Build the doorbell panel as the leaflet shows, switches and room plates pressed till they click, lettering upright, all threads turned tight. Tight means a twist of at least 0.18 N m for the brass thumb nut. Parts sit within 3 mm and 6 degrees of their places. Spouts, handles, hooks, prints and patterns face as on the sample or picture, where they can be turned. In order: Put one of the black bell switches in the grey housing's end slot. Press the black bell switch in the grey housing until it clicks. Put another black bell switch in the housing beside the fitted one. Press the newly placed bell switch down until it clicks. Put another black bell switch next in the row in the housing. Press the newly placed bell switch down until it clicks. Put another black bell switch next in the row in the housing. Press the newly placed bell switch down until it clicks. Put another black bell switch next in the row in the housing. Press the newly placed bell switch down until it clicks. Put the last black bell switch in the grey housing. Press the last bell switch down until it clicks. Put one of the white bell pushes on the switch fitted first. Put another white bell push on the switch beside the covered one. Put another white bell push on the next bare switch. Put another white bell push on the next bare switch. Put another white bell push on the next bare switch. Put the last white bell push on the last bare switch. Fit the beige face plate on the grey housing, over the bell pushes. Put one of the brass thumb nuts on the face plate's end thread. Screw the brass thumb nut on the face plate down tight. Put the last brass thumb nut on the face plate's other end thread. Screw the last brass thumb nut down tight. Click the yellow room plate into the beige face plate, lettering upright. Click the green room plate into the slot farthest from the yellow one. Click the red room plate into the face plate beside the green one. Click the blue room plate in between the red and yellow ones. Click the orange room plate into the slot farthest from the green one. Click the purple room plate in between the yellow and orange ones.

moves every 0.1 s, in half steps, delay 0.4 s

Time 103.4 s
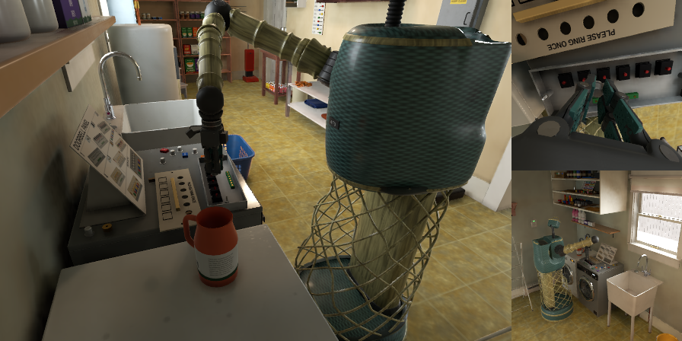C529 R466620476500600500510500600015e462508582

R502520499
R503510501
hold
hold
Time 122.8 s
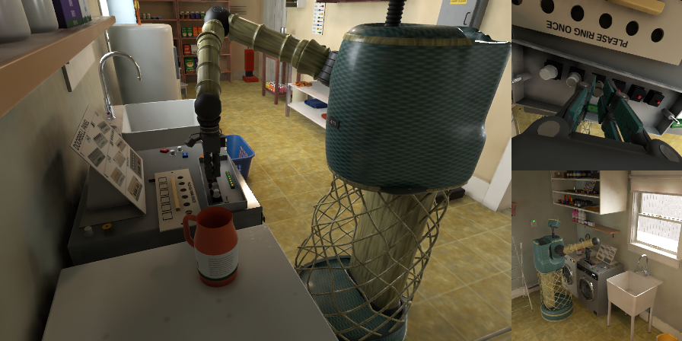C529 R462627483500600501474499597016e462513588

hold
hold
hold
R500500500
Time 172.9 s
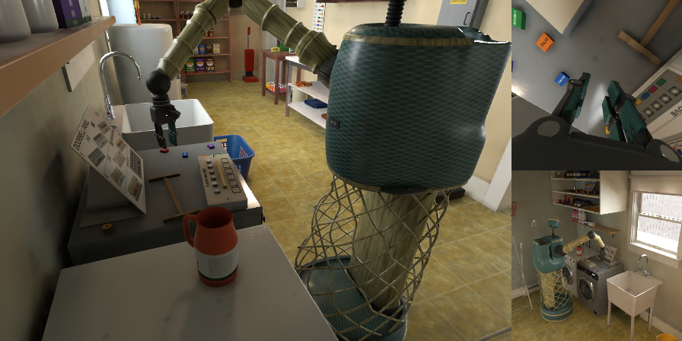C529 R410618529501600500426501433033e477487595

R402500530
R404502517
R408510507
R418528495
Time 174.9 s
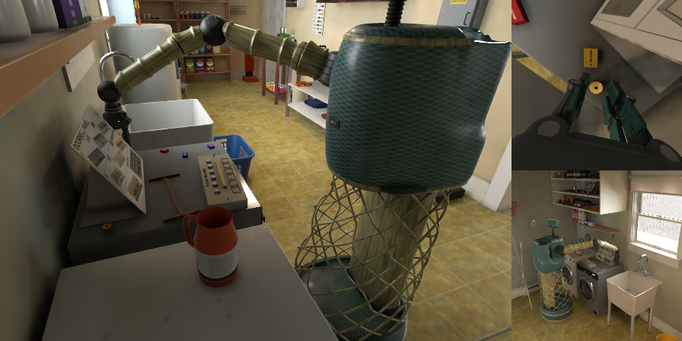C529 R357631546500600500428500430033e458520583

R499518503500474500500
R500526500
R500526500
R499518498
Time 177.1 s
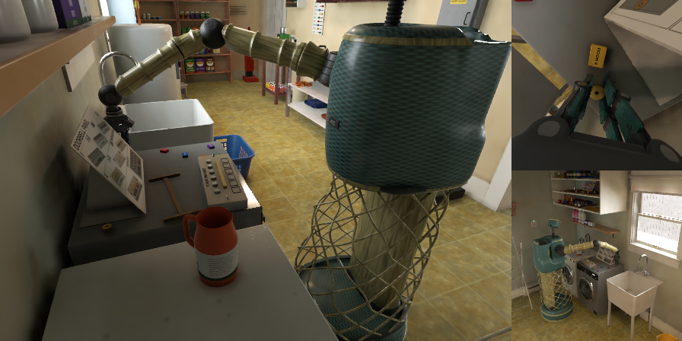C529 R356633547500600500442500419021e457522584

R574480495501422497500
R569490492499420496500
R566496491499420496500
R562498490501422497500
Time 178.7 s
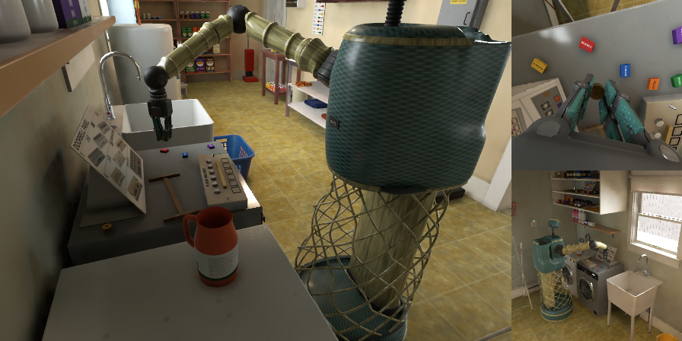C529 R407616540500600500600500493020e481511622

R558498483499422498500
R560498483499422498500
R563498481501424497500
R570498481502422499500
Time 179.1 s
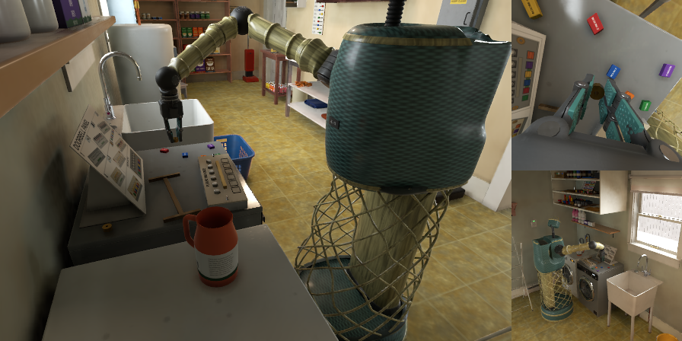C529 R421616536500600500582500557020e485513627

R573500480500422500500
R580506480499424498500
R578512481499434498500
R556524486499452498500
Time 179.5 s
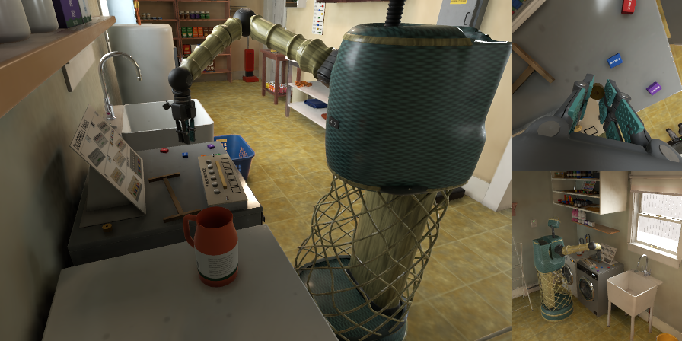C529 R432616533500600500543500590020e487514630

R531534492501472497500
R510530499499488498500
R502516499
R500506500500500500500
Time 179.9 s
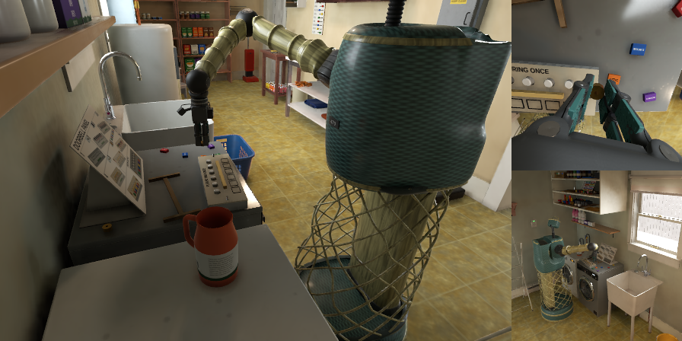C529 R449617529499600500489500599020e489515633

hold
hold
hold
hold
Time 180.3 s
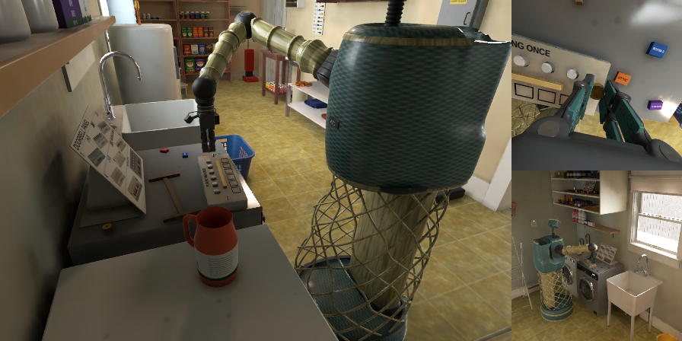C529 R453623528500600499475501597020e488517632

hold
hold
R509500501
R516500503
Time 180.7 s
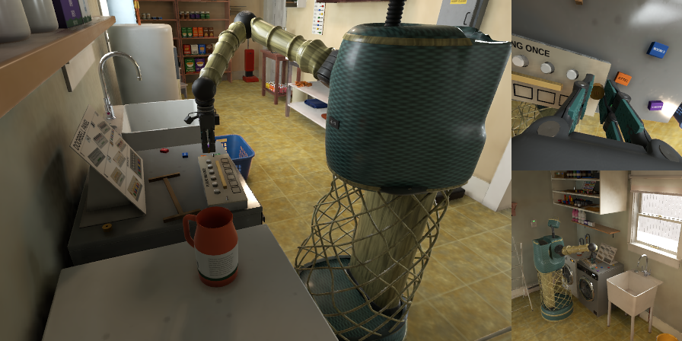C529 R453623528500600500475500597020e488517632

R520502504
R518504505
R513504502
R506502500
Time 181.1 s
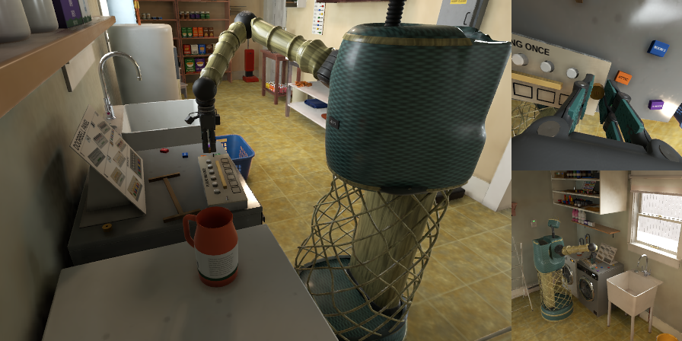C529 R455623529500600500475500597020e489517633

hold
R502500499
hold
hold
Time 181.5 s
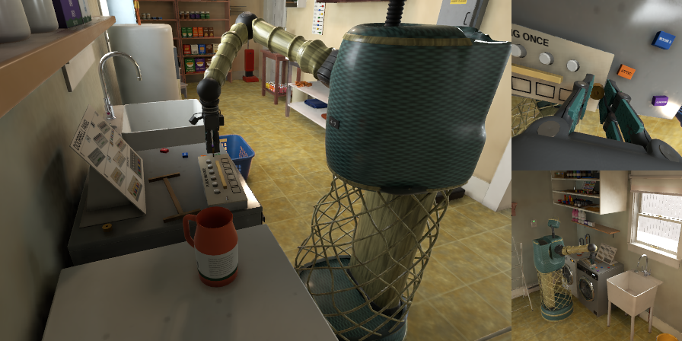C529 R457624529500600500475500597020e489518634

hold
R499502498
R499504498
R499506498
R499506498
R502508499
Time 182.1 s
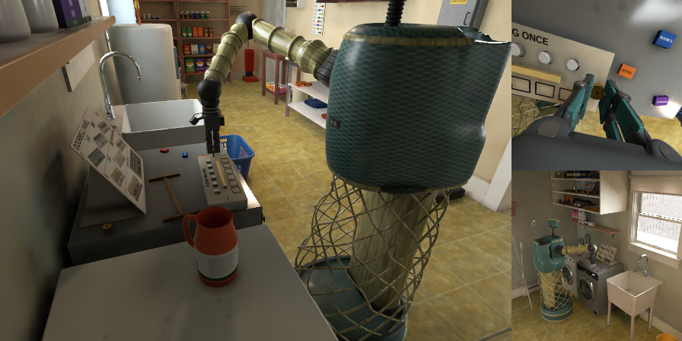C529 R457625530500600500475500597020e489518634

R502508499
R500508500
R499508498
hold
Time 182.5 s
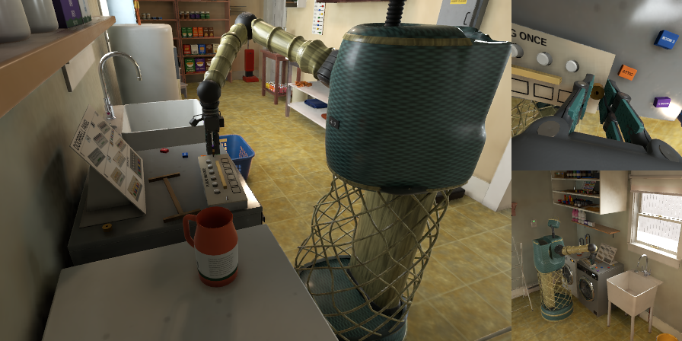C529 R457626529500600500475500597020e489519633

hold
hold
R500502500501508502500
R500502500501542502500
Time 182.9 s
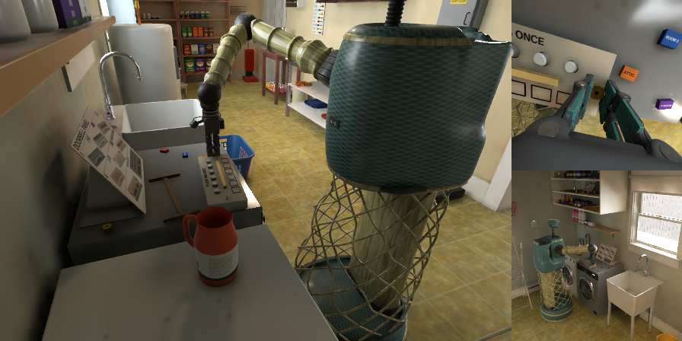C529 R457628529500600500475500597020e488519633

R500502500501580502500e500502500
R500502500501596502500
R500502500501600502500
R500502500501602502500e497504497
R500502500501600502500
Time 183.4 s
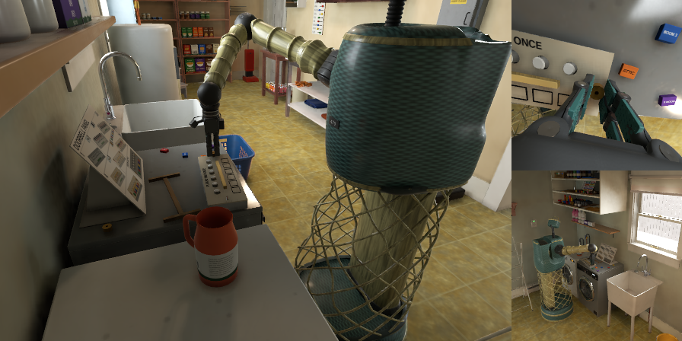C529 R457628529500600500489500599020e488519633

R500502500501602502500
R500502500503602501500
R500502500501602502500
R500502500501602502500e500504500
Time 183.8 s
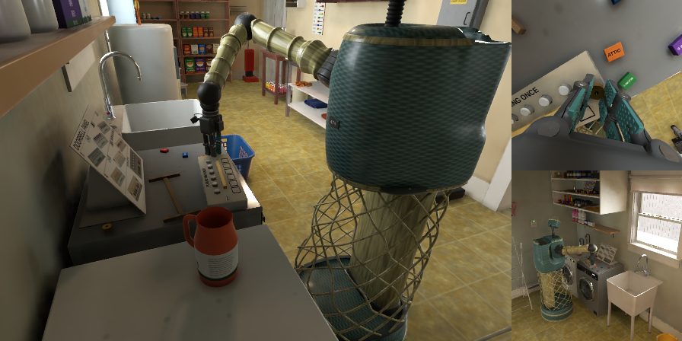C529 R457628529500600499566500575020e488519633

R500502500503602501500
R500502500501602502500
R500502500501602502500
R500502500503602501500e497502499
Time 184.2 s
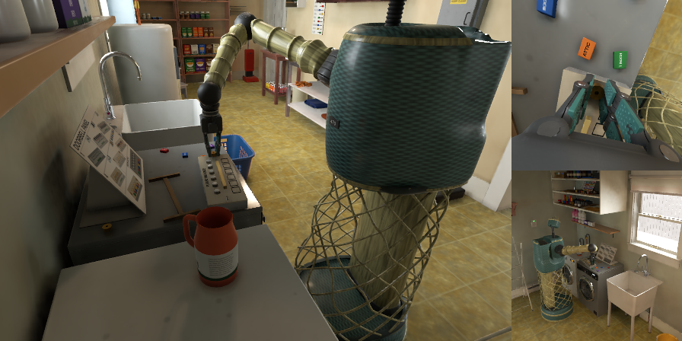C529 R457628529501600499600499509020e488519633

R500502500503600501500
R500502500501600502500
R500502500501600502500
R500502500503600501500
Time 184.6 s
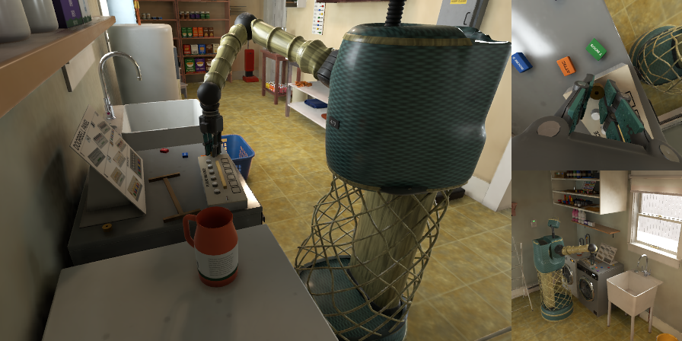C529 R457628529501600499584499445020e488519633

R500502500503602501500e497500497
R500502500503600501500
R502502499503602501500
R500502500503600501500
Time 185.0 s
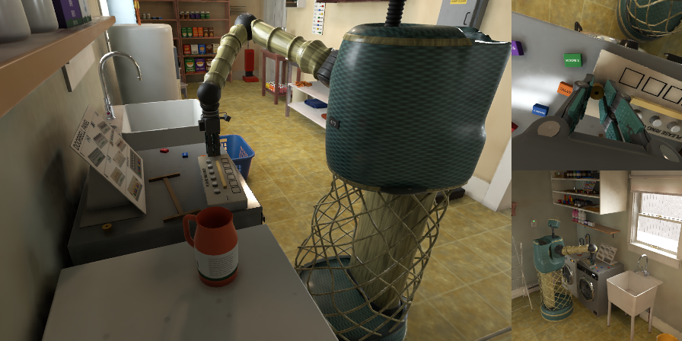C529 R457628529501600499524499403020e488519633

R500502500503600501500e497500497
R500502500503602501500
R500502500503602501500
R500502500503600501500
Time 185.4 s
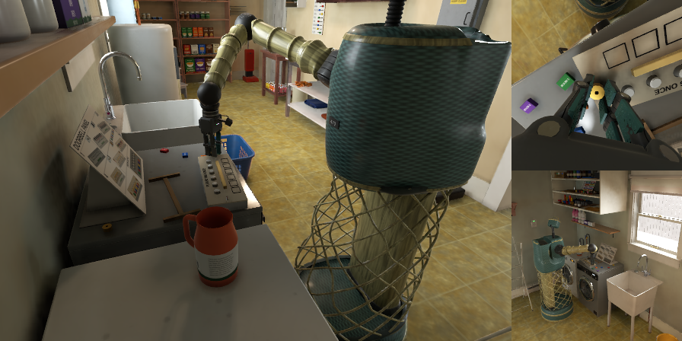C529 R457628529501600499450499413020e489519633

R500502500503572501500
R500502500502534499500
hold
hold
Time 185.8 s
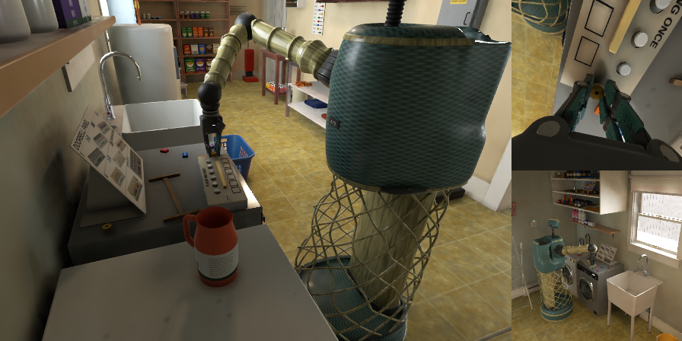C529 R457628529500600499402500481020e488519633

R502500499502500499512
R502500499502492499500e498506501
R500500500502456499500
R500498500500420500500
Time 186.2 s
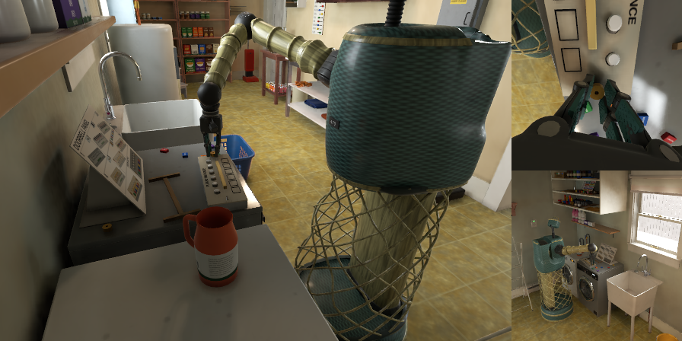C529 R457628529500600499400500505020e488518633

R499498498500404500500
R502498499502402499500
R502500499502400499500e498506501
R502500499499400498500
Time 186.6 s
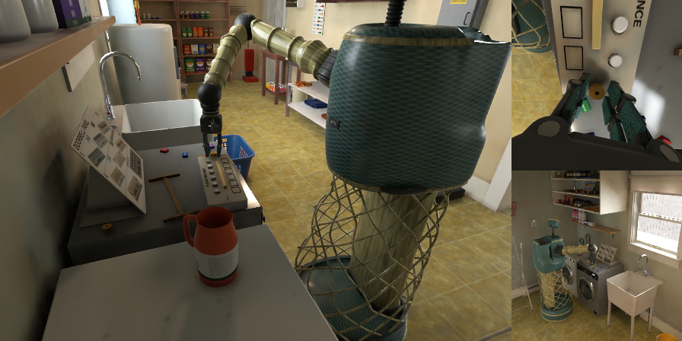C529 R457628529500600500400500491033e488519633

R500500500499400498500
R499498498500402500500
R501498497500400500500
R501498497500400500500
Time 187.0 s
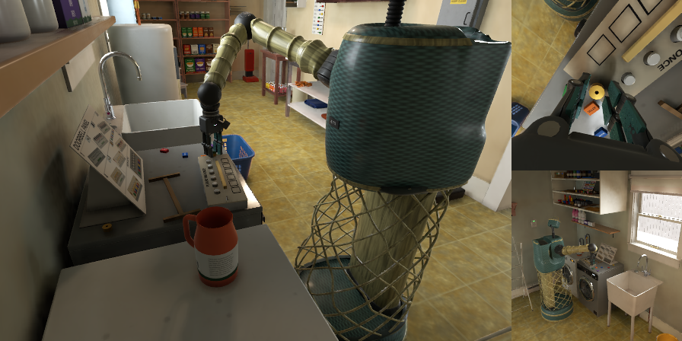C529 R457628529500600500440500420033e488519633

R500500500499400498500e501504502
R500500500501400497500
R500500500500400500500
R499498498500398500500
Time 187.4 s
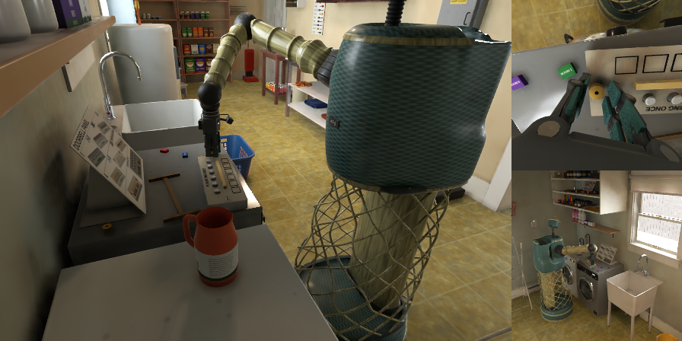C529 R457628529500600500502500400033e488519633

R502500499500400500500e501506502
R502500499500402500500
R500500500499402498500
R499498498501400497500
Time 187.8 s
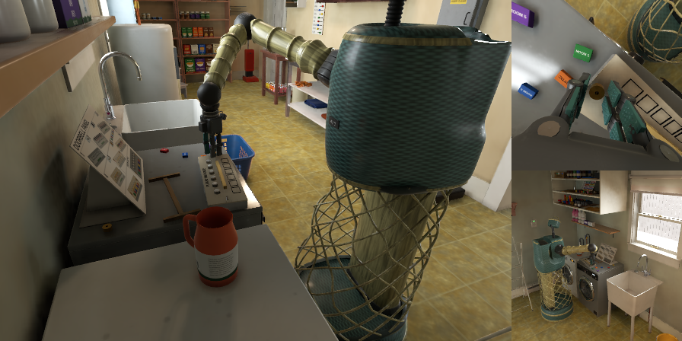C529 R457628529500600500577500436033e488519633

R501500497502400499500e498504501
R502500499500400500500
R500500500500400500500
R500498500500400500500
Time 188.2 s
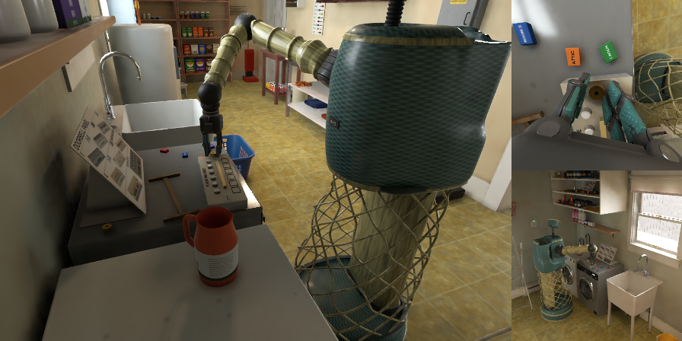C529 R457628529500600500600500496033e488519633

R501498497499400498500
R501498497499400498500e501504502
R500500500502402499500
R500500500502400499500
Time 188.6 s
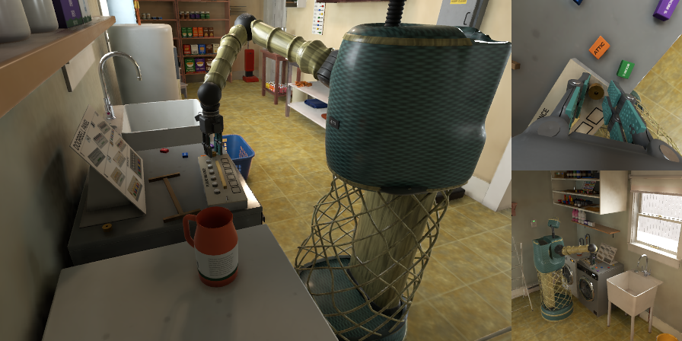C529 R457628530500600500568500573033e488519633

R499500498500426500500
R501498497500466500500
R502498499500492500500
R500500500
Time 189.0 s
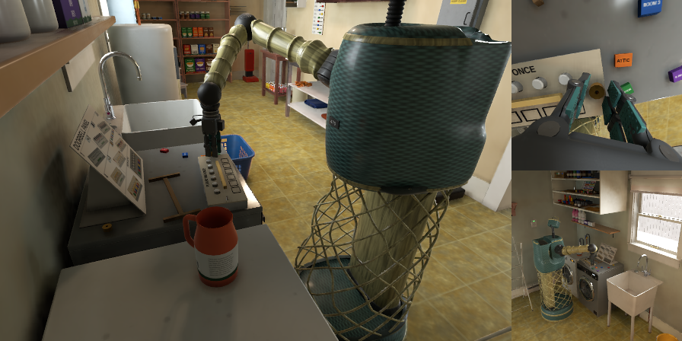C529 R457628529500600500509500600033e488519633

hold
hold
R502500499500500500484
hold
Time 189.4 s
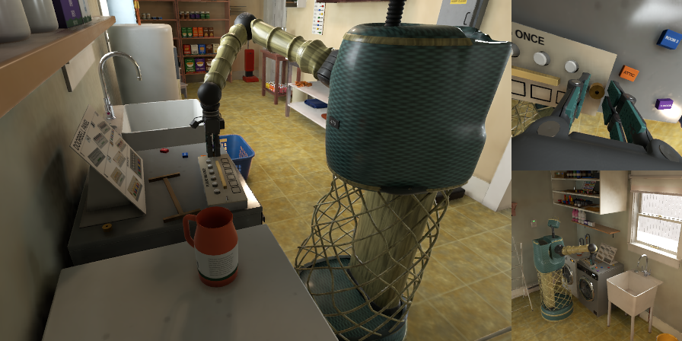C529 R457628529500600500475500597033e488519633

hold
hold
R499500498500510500500
R499500498500546500493e501504504
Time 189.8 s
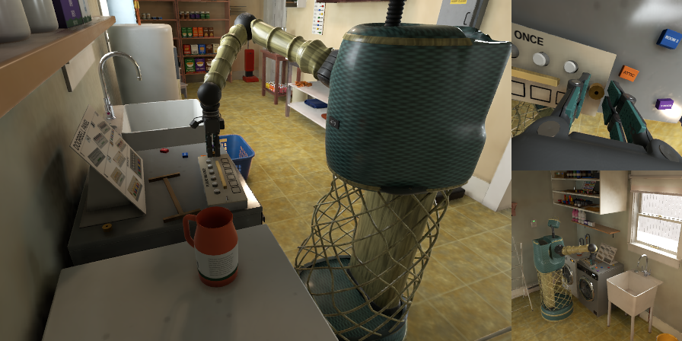C529 R457628529500600500475500597025e488519633

R500500500500582500504
R500500500501596502500
R501500497501600502500
R501500497501600502500e499504503
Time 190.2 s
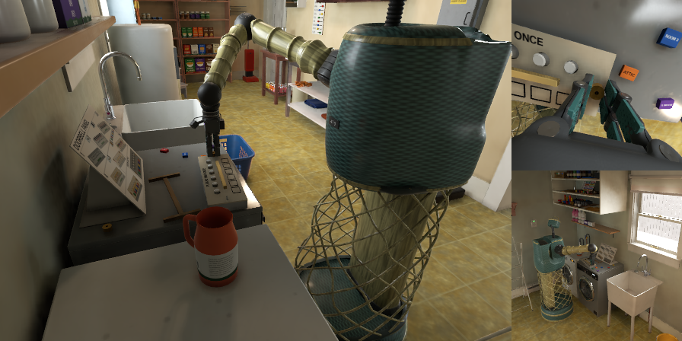C529 R457628529500600500478500598022e488519633

R500500500501600502500
R500500500500600500500
R500500500500600500500
R501500497501600502500
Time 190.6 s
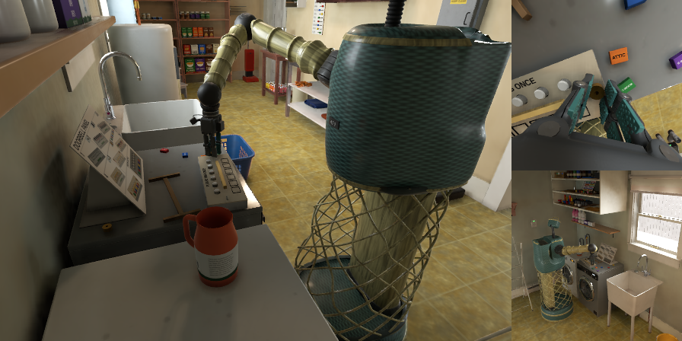C529 R457628529500600500545500589022e488519633

R501500497501600502500
R500500500501598502500e501504502
R500500500501598502500
R500500500501600502500
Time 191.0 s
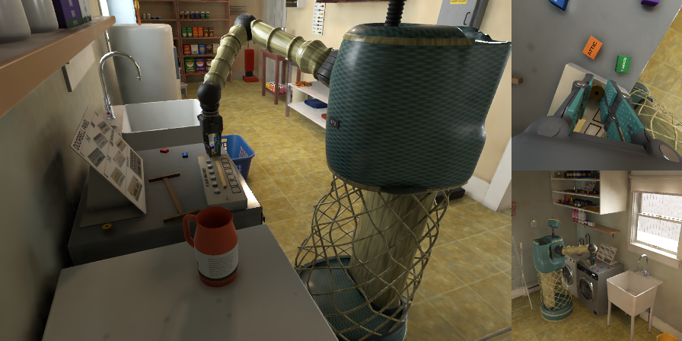C529 R457628529501600500597499525022e488519633

R500500500501600502500
R500500500501600504500
R500500500501600504500e501502502
R500500500501600502500
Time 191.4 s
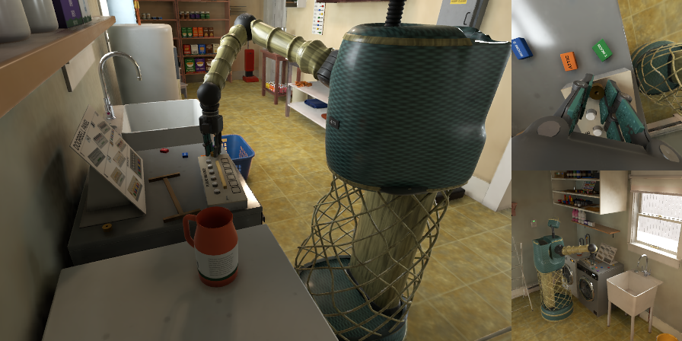C529 R457628529501600500592499461022e488520633

R500498500501600502500
R499498498503600501500
R501498497503600501500e497500499
R502498499503598501500
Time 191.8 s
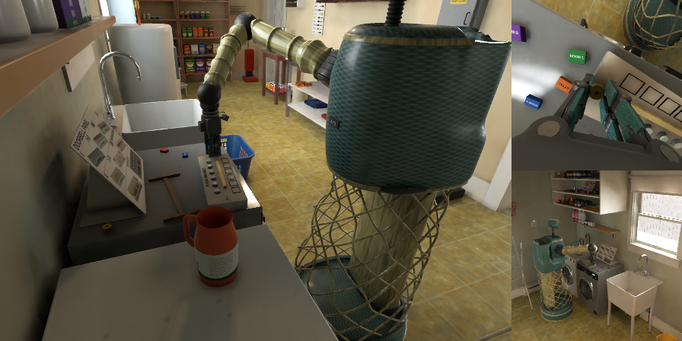C529 R457628529501600499540499408022e488519633

R502498499503598501500
R500498500503600501500
R499498498503600501500
R499498498503602501500e497500499
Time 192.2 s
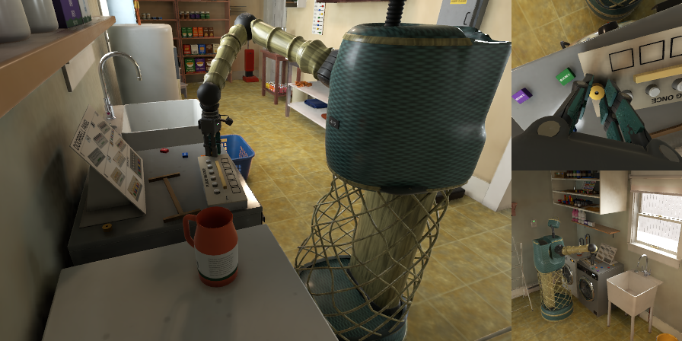C529 R457628529501600499457500410022e488520633

R502498499501598502500
R502498499500568500500
R502498499500530500500
hold
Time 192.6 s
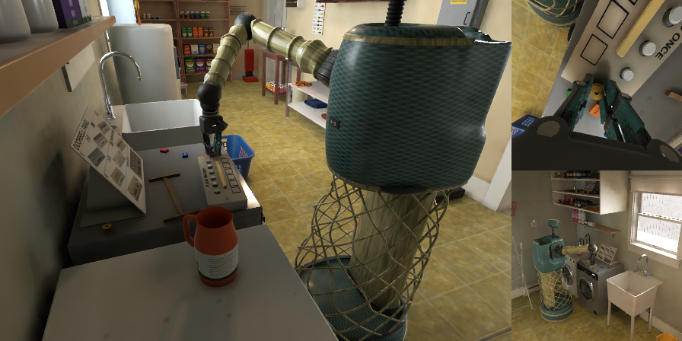C529 R457628529500600499410500456022e488519633

hold
R499498498500498500510
hold
hold
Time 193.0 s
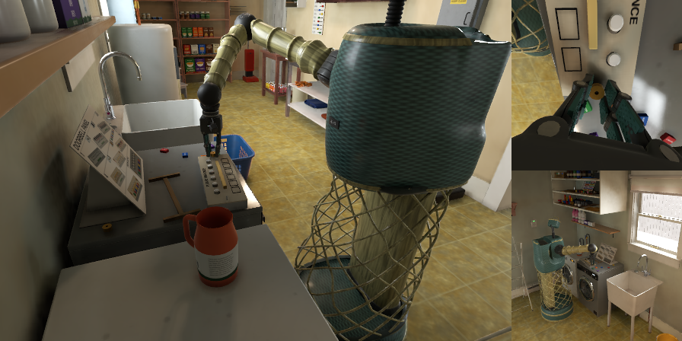C529 R457628529500600500400500505022e488519633

R502500499
hold
R502500499500470500500
R500498500500430500500
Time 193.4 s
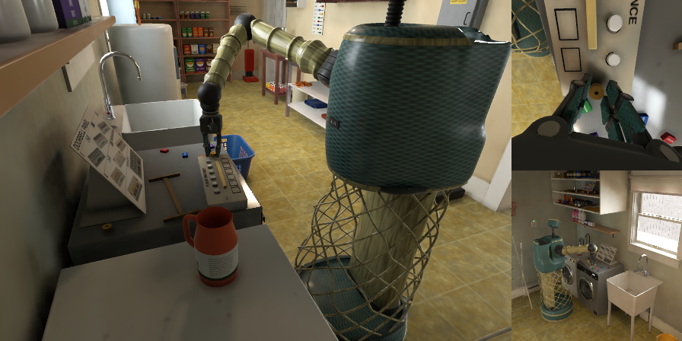C529 R457628529500600500400500504033e488519633

R500498500500408500500
R501500497500400500500
R501500497502400499500e498502501
R500500500502400499500
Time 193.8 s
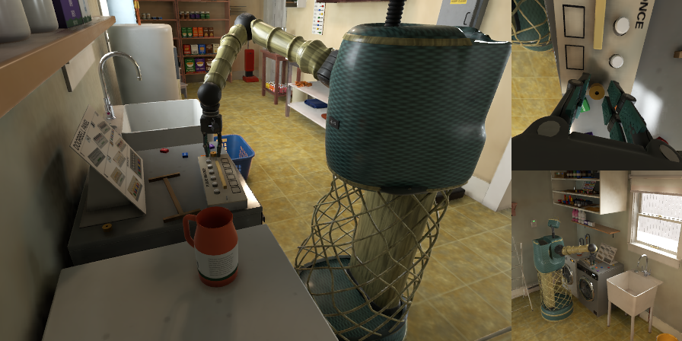C529 R457628529500600500401500488033e488519633

R500500500499402498500
R502498499499400498500
R502498499500400500500
R499500498500400500500e501502502
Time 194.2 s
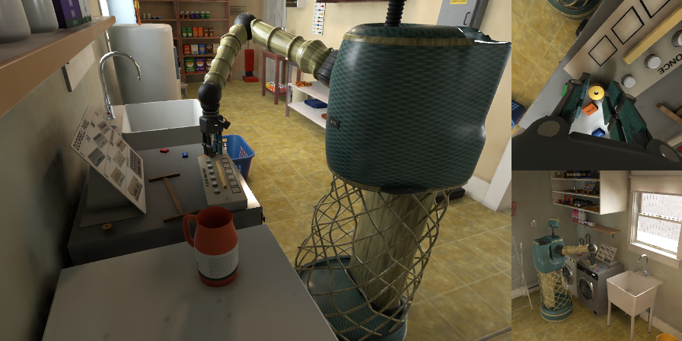C529 R457628529500600500435500424033e488519633

R499500498500400500500
R500500500502400499500
R502498499502400499500e498504501
R502500499499400498500
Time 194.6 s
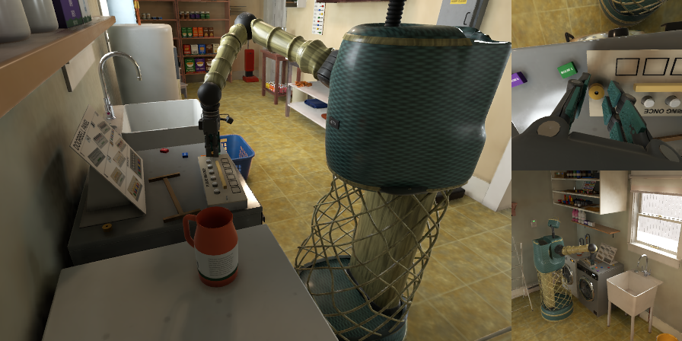C529 R457628529500600500515500401033e488519633

R500500500499400498500
R500500500500400500500
R501498497500400500500
R501498497499402498500e500504500
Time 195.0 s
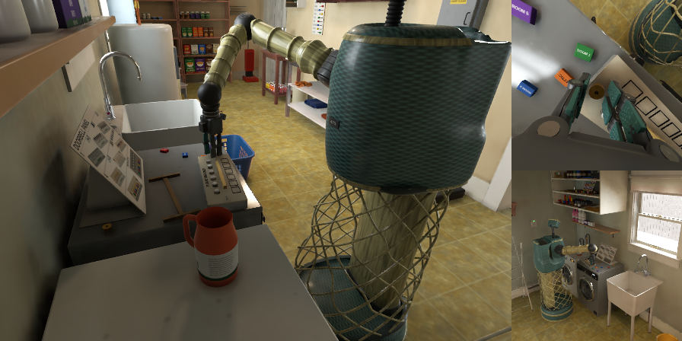C529 R457628529500600500573500432033e488519633

R500498500501402497500
R500500500500400500500
R499500498500400500500
R501500497500400500500e501502502
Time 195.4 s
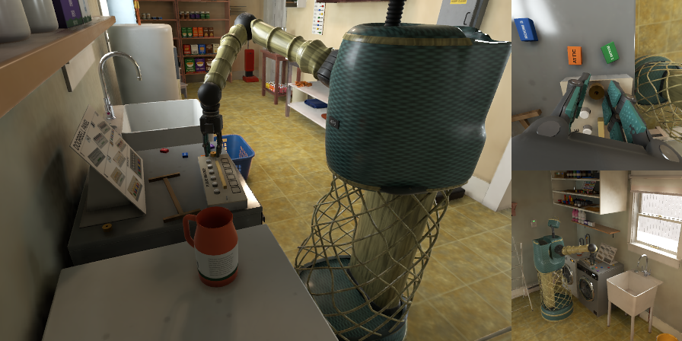C529 R457628529500600500600500510033e488519633

R502498499500400500500
R500500500502400499500
R500500500502400499500e497502499
R501500497499400498500
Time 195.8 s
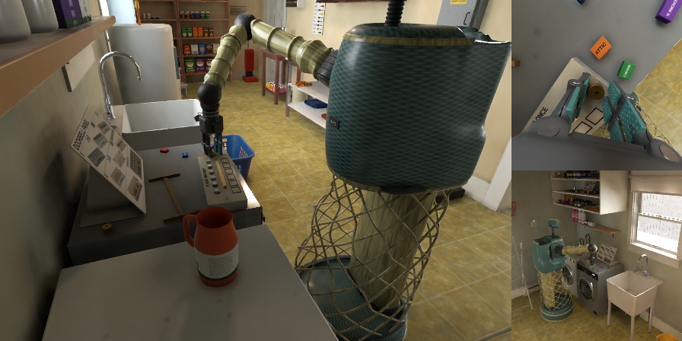C529 R457628529500600500565500576033e488519633

R502498499499416498500
R500498500500454500500
hold
hold
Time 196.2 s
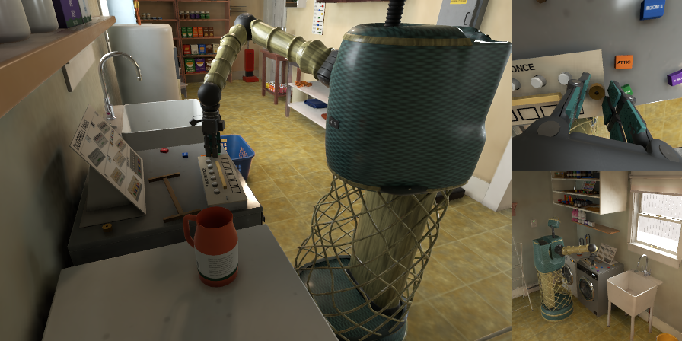C529 R457628529500600500496500600033e488520633

hold
R502500499500500500484
hold
hold
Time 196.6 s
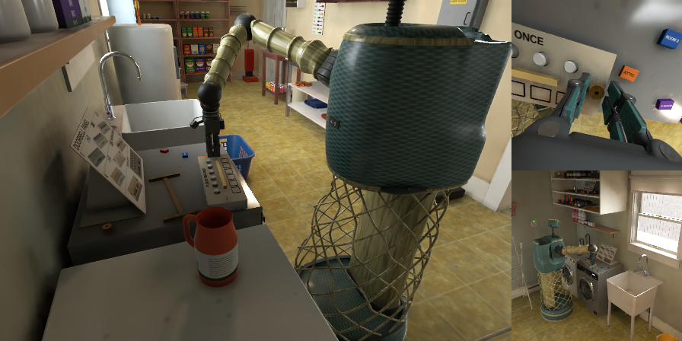C529 R457628529500600500476500597033e488519633

R499500498
R499500498500516500500
R499500498500554500494
R500500500501586502500e500504500
R500500500501598502500
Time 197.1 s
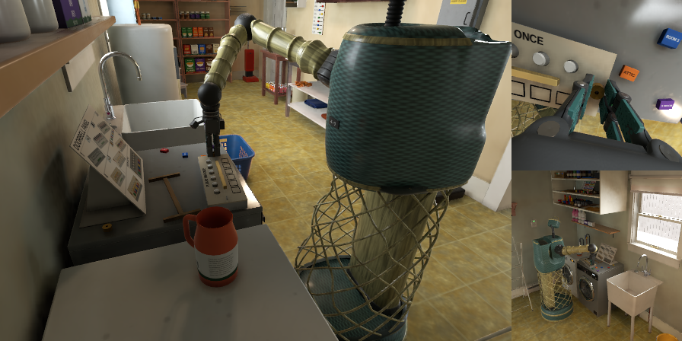C529 R457628529500600500476500597021e488520633

R500500500500600500500
R500500500500600500500
R502500499501598502500
R502500499501598502500e501502504
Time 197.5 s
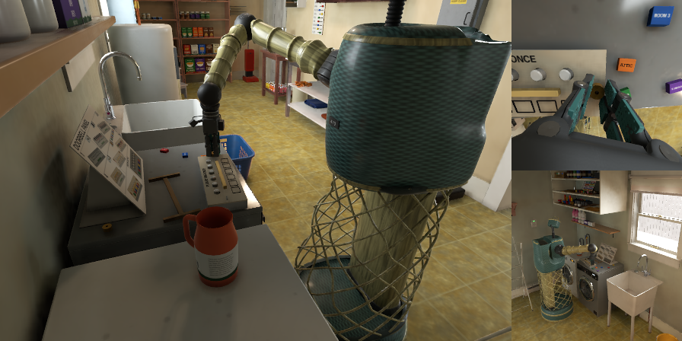C529 R457628529500600500512500599021e488520633

R500500500501600502500
R500500500501600502500
R499500498501600502500
R499500498501600502500e499506503
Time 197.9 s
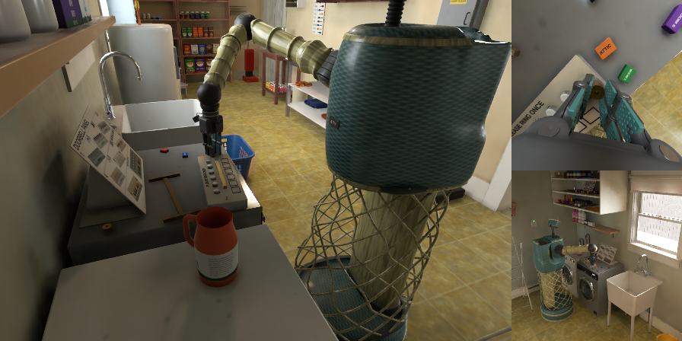C529 R457628529500600500577500564021e488519633

R500500500501600502500
R502500499501600502500
R502500499501598504500
R502500499501600504500
